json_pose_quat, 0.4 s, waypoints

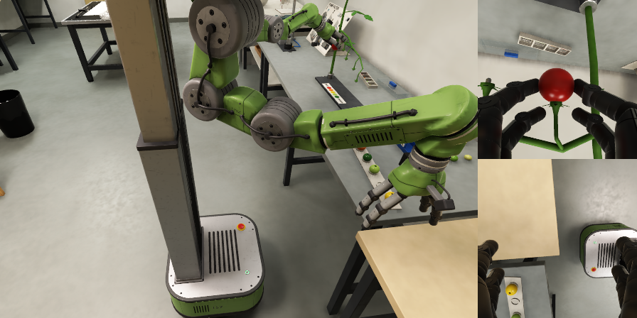R 428 -417 975, 0 0 -100, -100 4 0, 126, tips 18 -74 147, 18 74 147, -18 74 147, -18 -74 147. L 704 654 1016, 78 23 -59, -29 96 0, 31, tips 19 22 146, 18 -25 147, -18 -21 147, -18 26 147. Base. Camera 48 -768 1456, 8 77 -63, 99 -10 -1
{"right": {"position": [0.428, -0.417, 0.975], "rotation": [0.002, 0.692, -0.722, -0.001], "gripper": 0.126, "thumb": [0.018, -0.074, 0.147], "index": [0.018, 0.074, 0.147], "middle": [-0.018, 0.074, 0.147], "ring": [-0.018, -0.074, 0.147]}, "left": {"position": [0.704, 0.654, 1.016], "rotation": [0.450, -0.129, 0.881, 0.064], "gripper": 0.031, "thumb": [0.019, 0.022, 0.146], "index": [0.018, -0.025, 0.147], "middle": [-0.018, -0.021, 0.147], "ring": [-0.018, 0.026, 0.147]}, "base": [0.000, 0.000, 0.000]}

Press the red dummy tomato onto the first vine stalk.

{"right": {"position": [0.427, -0.419, 0.975], "rotation": [0.001, 0.692, -0.722, -0.001]}, "left": {"position": [0.704, 0.654, 1.014], "rotation": [0.456, -0.128, 0.878, 0.067], "gripper": 0.016, "thumb": [0.018, -0.010, 0.131], "index": [0.018, 0.020, 0.122]}}
